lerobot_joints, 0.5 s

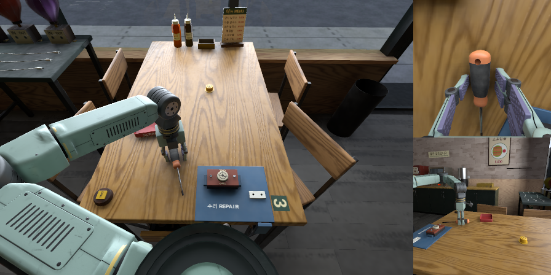R joints -75 97 98 120 88 80 -59, 634 113 20, 0 0 -100, 26 -97 0, 48. Torso joints 603. Base. Head 0 50. Camera 233 0 598, 64 0 -77, 0 -100 0
{"j1.pos": -74.7, "j2.pos": 96.6, "j3.pos": 97.9, "j4.pos": 119.6, "j5.pos": 88.1, "j6.pos": 79.6, "j7.pos": -59.4, "grip.pos": 40, "t1.pos": 602.9, "forward.pos": 0.0, "left.pos": 0.0, "turn_left.pos": 0.0, "pan.pos": 0.0, "tilt.pos": 50.0}

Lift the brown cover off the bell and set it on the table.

{"j1.pos": -74.7, "j2.pos": 99.9, "j3.pos": 90.6, "j4.pos": 122.6, "j5.pos": 81.7, "j6.pos": 84.2, "j7.pos": -52.7, "grip.pos": 63, "t1.pos": 602.1, "forward.pos": 0.0, "left.pos": 0.0, "turn_left.pos": 0.0, "pan.pos": 0.0, "tilt.pos": 49.9}
